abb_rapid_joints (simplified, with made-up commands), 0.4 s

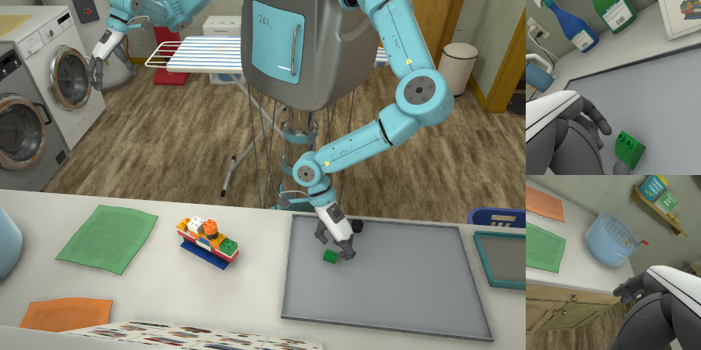R joints 30 45 -18 116 38 -89 30, 476 -308 282, 0 0 -100, 100 0 0, 96, tips 15 -12 123, 21 106 124, 4 106 125. L joints 50 56 -96 94 35 -84 147, 349 429 30, 0 0 -100, -3 -100 0, 24, tips 16 -19 106, 17 -74 108, 7 -43 73. Torso joints 508. Base. Camera 823 729 794, -48 -56 -68, -73 68 -5
T_ROB_R: MoveAbsJ [29.7,45.1,-17.9,115.8,38.4,-89.0,30.2], v10, fine, tool0;
T_ROB_R: g_MoveTo 96.0;
T_ROB_R: Set_thumb [15.0,-12.0,123.1];
T_ROB_R: Set_index [21.2,105.6,124.3];
T_ROB_R: Set_middle [4.0,106.3,125.3];
T_ROB_L: MoveAbsJ [50.0,55.9,-95.5,94.2,35.3,-83.8,146.9], v10, fine, tool0;
T_ROB_L: g_MoveTo 24.1;
T_ROB_L: Set_thumb [16.4,-19.4,106.4];
T_ROB_L: Set_index [16.7,-73.7,107.7];
T_ROB_L: Set_middle [6.7,-43.4,72.9];
Set_torso [508.1];
Set_base [0.0,0.0,0.0];

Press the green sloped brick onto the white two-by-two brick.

T_ROB_R: MoveAbsJ [29.8,45.1,-17.9,115.8,38.4,-89.1,30.2], v10, fine, tool0;
T_ROB_L: MoveAbsJ [51.9,65.7,-103.4,104.3,15.9,-66.9,127.9], v150, fine, tool0;
T_ROB_L: g_MoveTo 23.9;
T_ROB_L: Set_thumb [16.4,-19.5,106.3];
T_ROB_L: Set_index [17.1,-73.5,107.5];
T_ROB_L: Set_middle [6.7,-43.6,73.6];
Set_base [-0.1,0.1,0.0];
